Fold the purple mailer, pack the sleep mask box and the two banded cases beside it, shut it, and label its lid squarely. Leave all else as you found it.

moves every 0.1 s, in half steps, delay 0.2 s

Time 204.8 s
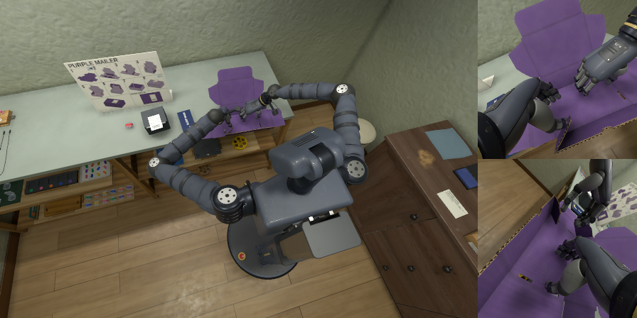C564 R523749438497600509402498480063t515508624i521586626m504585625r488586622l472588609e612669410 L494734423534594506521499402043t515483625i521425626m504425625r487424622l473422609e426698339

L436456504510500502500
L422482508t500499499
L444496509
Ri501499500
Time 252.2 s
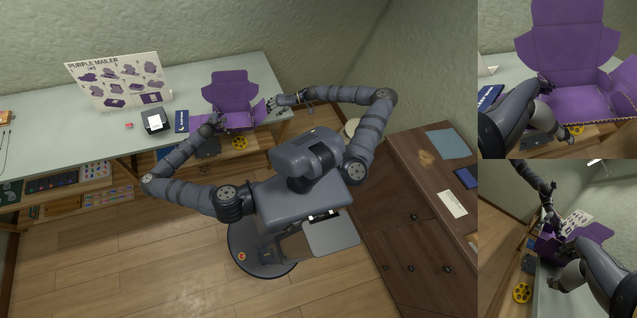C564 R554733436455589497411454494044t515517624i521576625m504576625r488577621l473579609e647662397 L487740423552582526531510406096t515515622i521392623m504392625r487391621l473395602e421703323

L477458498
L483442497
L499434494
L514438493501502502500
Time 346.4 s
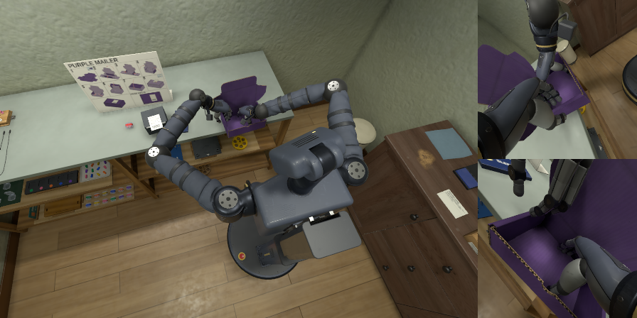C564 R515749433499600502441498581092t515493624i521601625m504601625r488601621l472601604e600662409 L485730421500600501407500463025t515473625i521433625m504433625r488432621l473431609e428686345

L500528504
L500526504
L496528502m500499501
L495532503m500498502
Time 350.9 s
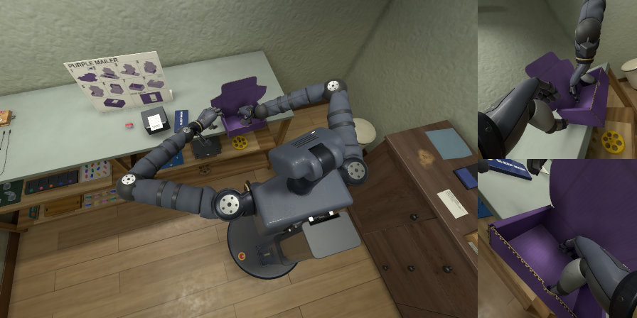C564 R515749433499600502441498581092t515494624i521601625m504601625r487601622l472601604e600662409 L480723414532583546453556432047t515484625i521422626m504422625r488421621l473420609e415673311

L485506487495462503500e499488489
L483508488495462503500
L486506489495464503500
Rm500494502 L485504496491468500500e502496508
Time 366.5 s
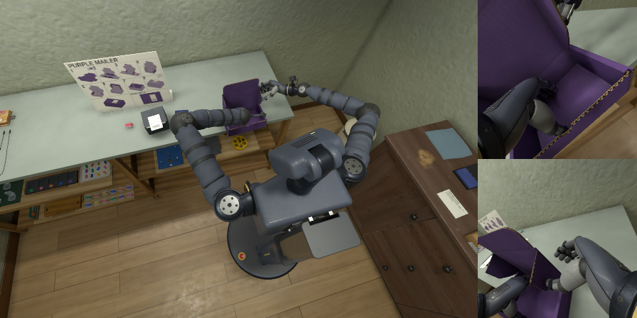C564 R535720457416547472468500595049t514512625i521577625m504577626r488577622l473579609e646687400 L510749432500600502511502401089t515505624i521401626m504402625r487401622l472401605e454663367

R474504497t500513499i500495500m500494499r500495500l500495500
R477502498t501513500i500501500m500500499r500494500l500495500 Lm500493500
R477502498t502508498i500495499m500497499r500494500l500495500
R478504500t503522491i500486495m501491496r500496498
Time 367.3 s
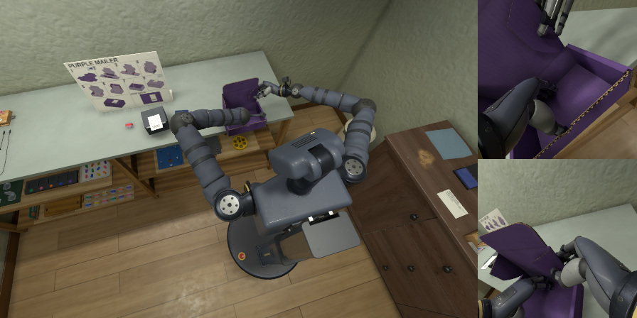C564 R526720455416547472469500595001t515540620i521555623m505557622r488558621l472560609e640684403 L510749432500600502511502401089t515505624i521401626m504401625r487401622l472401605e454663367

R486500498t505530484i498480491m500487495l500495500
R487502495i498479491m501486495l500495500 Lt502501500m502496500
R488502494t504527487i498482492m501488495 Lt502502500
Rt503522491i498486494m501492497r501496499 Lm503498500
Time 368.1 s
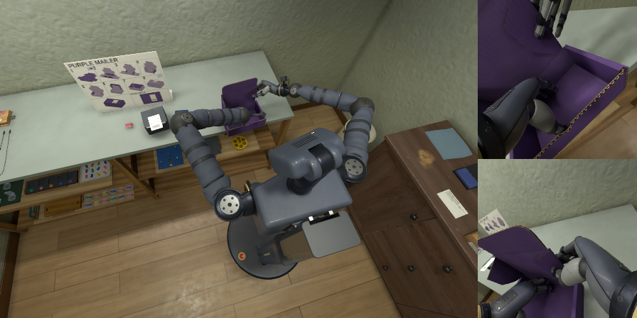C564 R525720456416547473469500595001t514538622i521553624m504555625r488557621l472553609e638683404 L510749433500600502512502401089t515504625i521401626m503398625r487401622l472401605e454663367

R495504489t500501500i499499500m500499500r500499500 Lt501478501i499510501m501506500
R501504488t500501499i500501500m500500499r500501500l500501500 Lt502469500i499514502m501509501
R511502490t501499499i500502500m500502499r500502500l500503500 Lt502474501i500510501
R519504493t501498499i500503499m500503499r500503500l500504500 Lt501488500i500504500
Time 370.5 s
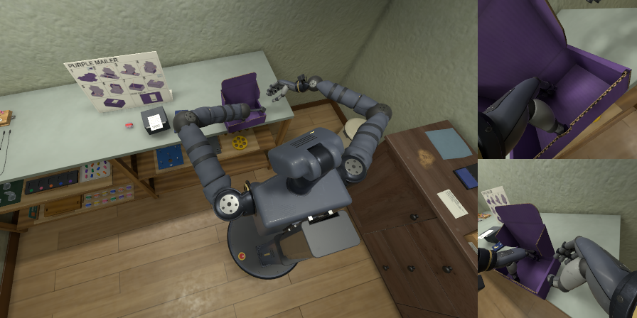C564 R552718451437570466450498587037t515521624i521573626m504573625r487573621l472575609e655681394 L511748442500600500513500401093t514506625i521396625m504398626r487397622l473400605e459665370

R543492484514480473500 L511500574502506499500t502510497m500495499r500497499e533542522
R542492482514478473500 L509500560500506500500e535528519
R533494486510484480500 L507500543t501511496m500494498r500496499e531518514
R517498494505492491500 L505500529t501512496
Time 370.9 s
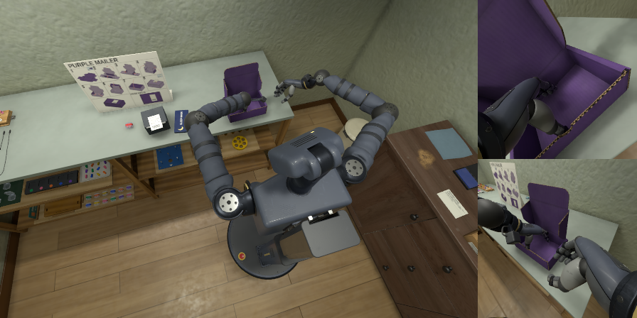C564 R561717448455582466439499579037t515521624i521573626m504573625r487573621l472575609e657678392 L513748457500600500508500400094t515506624i521396625m504398626r488397622l473400605e464671374

L501500517502502499500t502512496r500496499
Lt504512496m500493498
L499500503m500492498r499495499
L500500500t502511496
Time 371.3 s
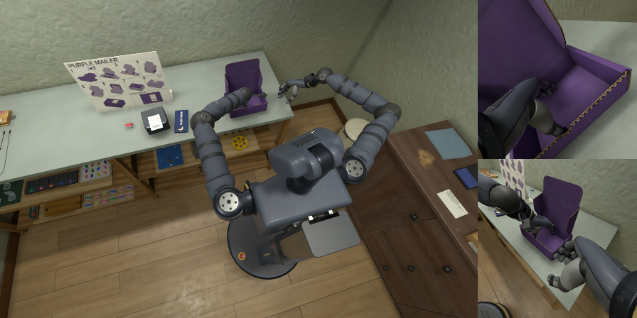C564 R565717447462586467435501576037t515521624i521573626m504573625r487573621l472575609e658676391 L514748462500600500506500400094t515507624i521396625m504398626r488397622l473400605e469674376

Lt503511496m499491498
Lt501510497r499496498
Lt504510497
Lt501499501i500503500m500500499r499501499l499505502
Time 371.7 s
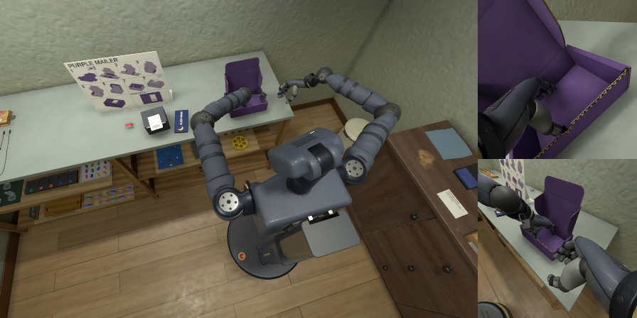C564 R565717447462586467435501576037t515521624i521573626m504573625r487573621l472575609e658676391 L514748462500600500506500400094t516506623i521396625m504397626r488395622l473400605e469675376

Lt500489501i500511500m500511500r500511500l499512505
Li500512500m500512500r500513500l500512504
Lt499491500i500511500m500513500r500513500l500512501
Lt499492499i500512500m500512500r500512500
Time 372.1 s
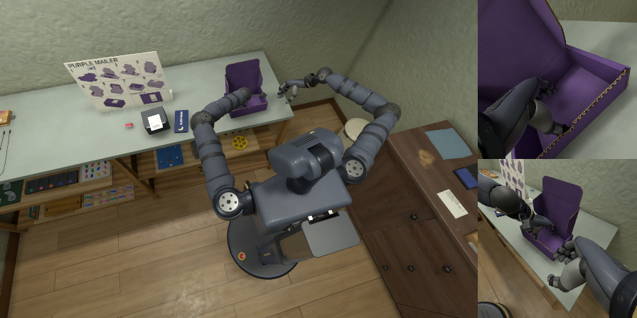C564 R565717447462586467435501576037t515521624i521573626m504573625r487573621l472575609e658676391 L514748462500600500506500400081t516500625i521405625m504403625r488402621l473411609e469675376

Lt499489500i500512500m500512500r500512500l499501499
Lt500492500i500504500m500502500r500506500l499496499
Lt502473496i500512499m500507499r500505500l499500500
Lt500498500i500503500m500504500l500502500
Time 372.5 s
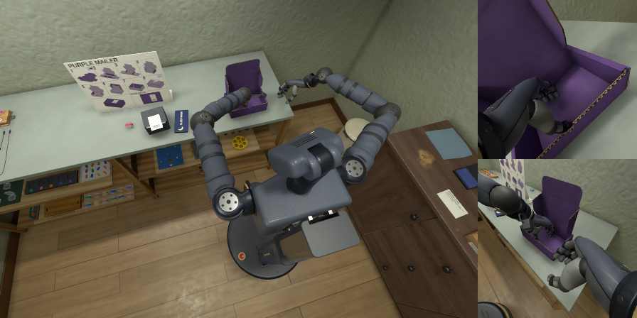C564 R565717447462586467435501576037t515521624i521573626m504573625r487573621l472575609e658676391 L514748463500600500506500400054t515488624i521420625m504418625r488418621l473418610e469675376

Lt501487497i500511498m500508499
Lt499511501i501497500m500501500
hold
L500498500i500494501m500498501
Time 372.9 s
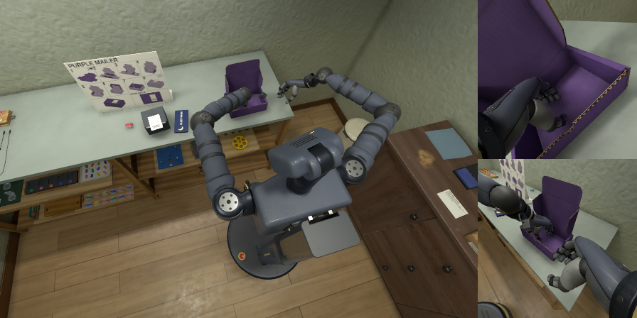C564 R565717447462586467435501576037t515521624i521573626m504573625r487573621l472575609e658676391 L514748463500600500506500400033t516474623i521428624m504424625r488421621l472419609e469675376

L500488500
L500472500
L501454497
L501438493
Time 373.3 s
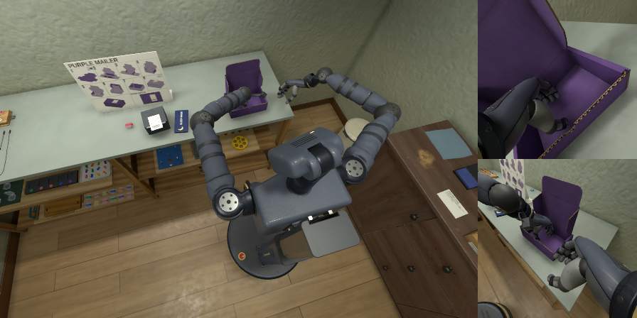C564 R565717447462586467435501576037t515521624i521573626m504573625r487573621l472575609e658676391 L514747463500600500506500400046t515484624i521422625m504422625r488421621l472419609e469674376

L503426488
L503424479e486450485
L495430452e467442472
L480440425e444442458
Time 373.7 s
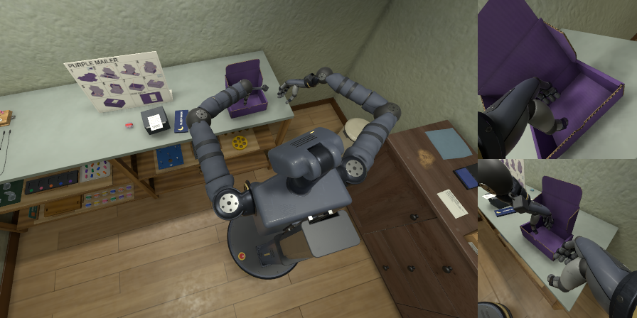C564 R565717447462586467435501576037t515521624i521573626m504573625r487573621l472575609e658676391 L514733461500600501506501400047t515484624i521422625m504422625r488421621l472419609e467668374

L469452415
L465464421
L478482453
R501500502 L495496485
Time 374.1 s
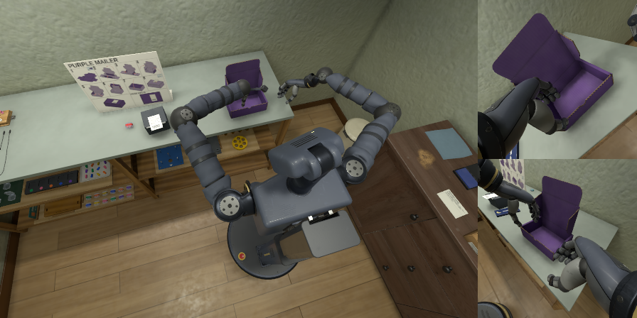C564 R565717447462586467435501576037t515521624i521573626m504573625r487573621l472575609e658676391 L510720445500600501506501400047t515484624i521422625m504422625r488421621l472419609e456656366

L502502499
hold
R503498496502500499500 L496500495498502501500t500504500i500496500m500496500r500496500l500496500
R517496490505500497500 L477498480500516500500t500512500i500488500m500488500r500488500l500488499
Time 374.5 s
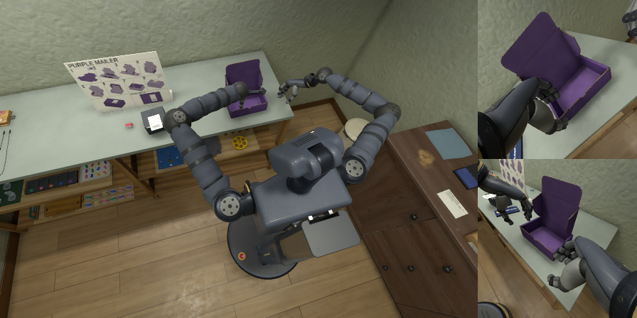C564 R565717447462586467435501576037t515521624i521573626m504573625r487573621l472575609e658676391 L508719441500600500506500400047t515484624i521422625m504422625r488421621l472419609e452653362

R536494483509498496500 L459498464500530500500t500520500i500480500m500480500r500482500l500483496
R545492479513496494500 L450498455500536500500r500485500e434508445
R547492478513496494500e534494464 L449498453500538500500r500491500e438510443
R548494479510498493500 L450498455500538500500l500498499e439518442
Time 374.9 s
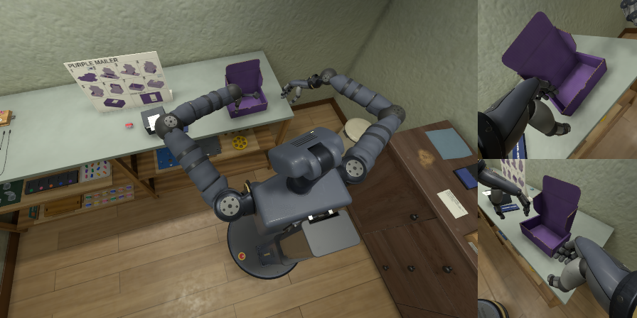C564 R570716445464589471434498575037t515521624i521573626m504573625r487573621l472575609e662676388 L502719436500600500491500400078t515499625i521406626m504406626r488406622l472404607e445655357

R548494479510498493500 L451500457500538500500e444524443
R546494480511496495500 L451500457499538498500e451524444
R546492480511496495500 L451498457497538499500
R548492479512496492500 L448502461498538501500
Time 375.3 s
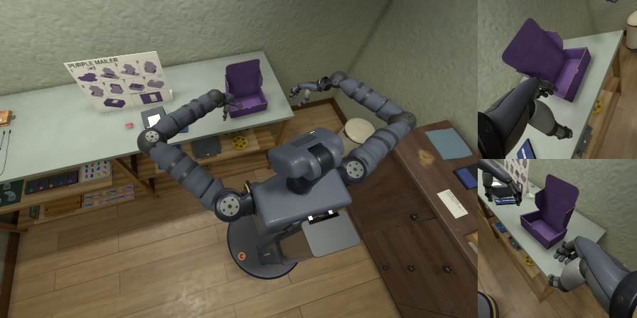C564 R581715441469593478433495574037t515521624i521573626m504573625r487573621l472575609e669676380 L491719426500600501463501407088t515505624i521402625m504402625r488401622l472401605e432658344

R548494479512496492500 L445506469500538500500
R546494480511498495500 L444510476500536500500
R546494480511498495500 L443512478500538500500
R545494479511496495500 L444512480500538500500
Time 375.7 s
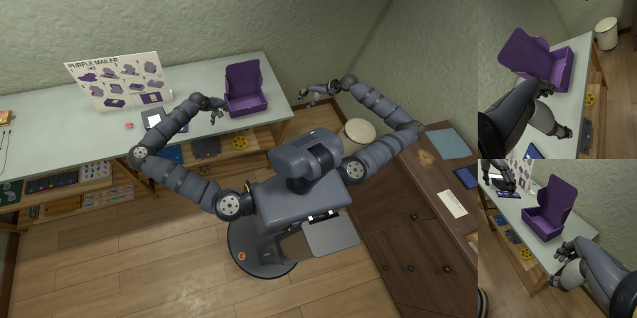C564 R591714437474596486430492571037t515521624i521573626m504573625r487573621l472575609e675678371 L480719418500600500438501421088t515505624i521402625m504401625r488401622l472401605e423665333

R545494479511496495500 L442510481498538501500
R546494480512496492500 L442512481498538501500
R548494479512496492500 L445512482500538500500e496510491
R548494479511498495500 L443512483501538502500e498506496
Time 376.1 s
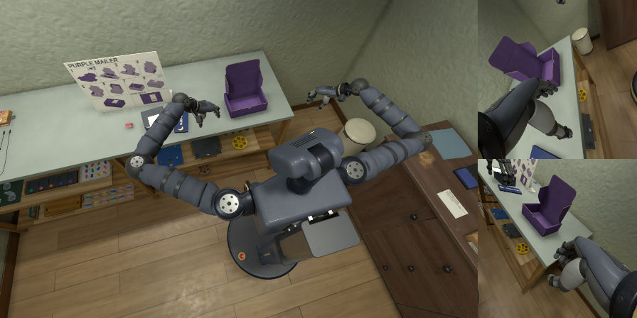C564 R602712432478597494428488569037t515521624i521573626m504573625r487573621l472575609e681680361 L467722414500600500419500442088t515505624i521402625m504401625r488401622l472401605e420672328

R548492479511498495500 L442510481501538502500
R546494480510496493500 L444512480500538500500
R546494480510496493500 L443512483498538501500
R546494480511496495500 L443512483498538501500
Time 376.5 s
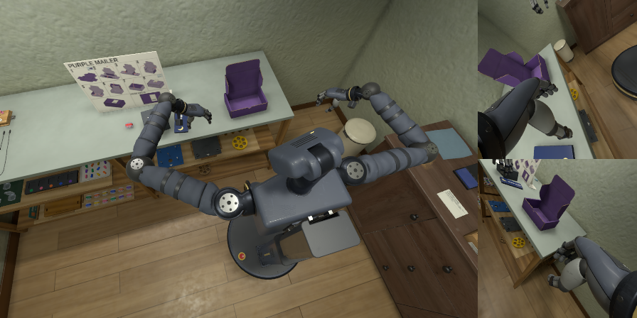C564 R613711428483598503426485566037t515521624i521573626m504573625r487573621l472575609e684683351 L455724410500600501406501467088t515505624i521402625m504401625r488401622l472401605e419675327

R544494481511498495500 L449510482500534500500
R527498487 L470506488501520502500
L489502496
L498502501498502501500
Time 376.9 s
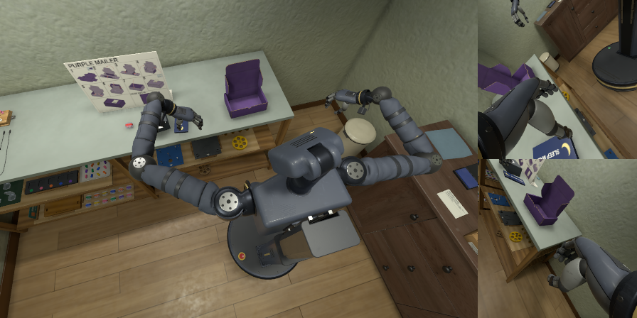C564 R622710425487599510424483563037t515521624i521573626m504573625r487573621l472575609e686686341 L444726406501600501400501493088t515505624i521402625m504401625r488401622l472401605e420678329

R501500502500500500500
hold
hold
Lt500501500i501499500r500502500
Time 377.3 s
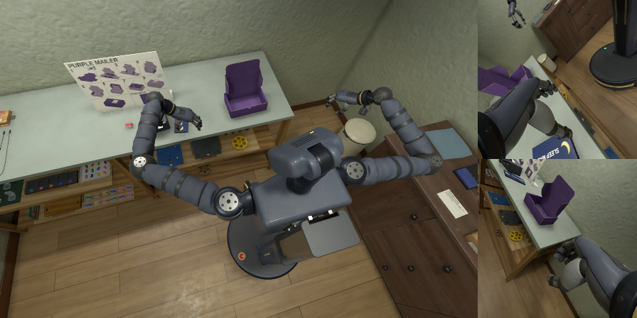C564 R622710425487599510424483563037t515521624i521573626m504573625r487573621l472575609e686686339 L443727406500600500400500494088t515505624i521402625m504401625r488401622l472401605e420678330

Lt500503500i501496500m501498500r500519498l500508503
Lt500505499i502494499m501495500r501548482l503534503
Lt500506499i502495499m502493500r502553458l507556482
Lr502533452l506547457
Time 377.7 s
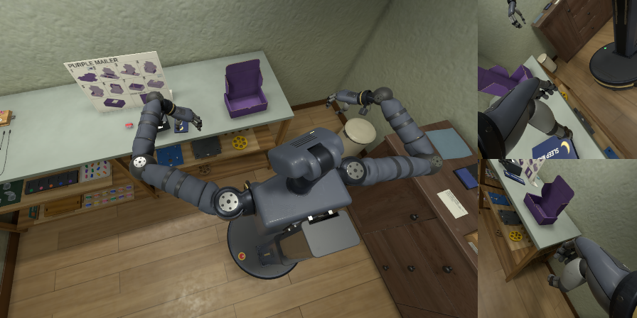C564 R622710424487599510424483563037t515521624i521573626m504573625r487573621l472575609e686686339 L443727405500600500400500494093t515507624i522398625m505400626r488414621l473408608e420678330

Lr502511468l503522455
Ll500503475
Lr500500497l500499493
Lr500500498l501500498 B501500500
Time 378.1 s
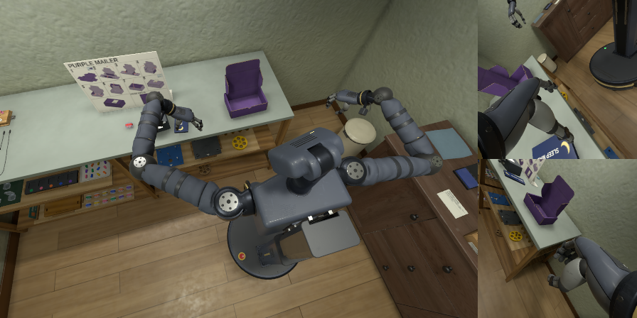C564 R622710424487599510424483563037t515521624i521573626m504573625r487573621l472575609e686686339 L443727405500600500400500494096t515512623i523394624m506394626r490460571l479462566e420678330

Lr500499497l500499497 B509500502
Lr500500498l500499497 B523500505
Lr500500498 B538500507
B549500509
